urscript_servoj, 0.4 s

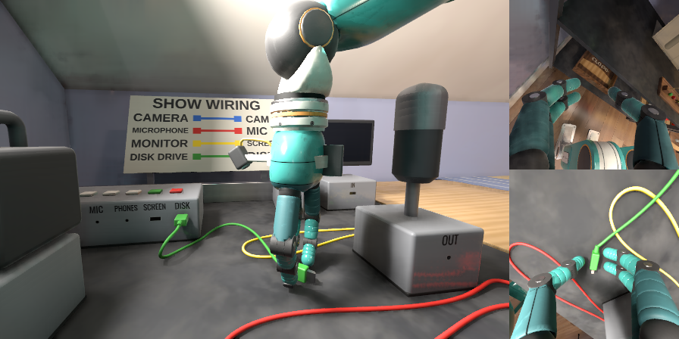R joints 139 70 -116 131 95 -60 126, 395 -162 801, 1 0 -100, 73 -69 1, 27, tips 0 -23 146, 12 21 147, -12 22 147. L joints -24 27 -16 126 -6 -24 147, 237 236 547, 68 -18 -72, 23 -87 44, 40, tips 0 29 145, 12 -28 146, -12 -28 146. Torso joints 355. Base. Camera 178 -32 938, 93 -35 -12, -35 -94 0
servoj([2.4277, 1.2224, -2.0206, 2.2947, 1.6633, -1.0500, 2.2072]) # right
rq_move(200) # right
set_thumb([0.000, -0.023, 0.146]) # right
set_index([0.012, 0.021, 0.147]) # right
set_middle([-0.012, 0.022, 0.147]) # right
servoj([-0.4165, 0.4749, -0.2781, 2.2075, -0.1086, -0.4262, 2.5690]) # left
rq_move(174) # left
set_thumb([0.000, 0.029, 0.145]) # left
set_index([0.012, -0.028, 0.146]) # left
set_middle([-0.012, -0.028, 0.146]) # left
set_torso([0.355])
set_base([0.000, 0.000, 0.0000])

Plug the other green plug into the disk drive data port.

servoj([2.3763, 1.3536, -1.9683, 2.1950, 1.9115, -1.0267, 1.9957]) # right
rq_move(222) # right
set_thumb([0.000, -0.017, 0.144]) # right
set_index([0.012, 0.016, 0.146]) # right
set_middle([-0.012, 0.016, 0.146]) # right
rq_move(175) # left
set_index([0.012, -0.027, 0.146]) # left
set_middle([-0.012, -0.028, 0.147]) # left
set_base([0.000, 0.000, -0.0004])
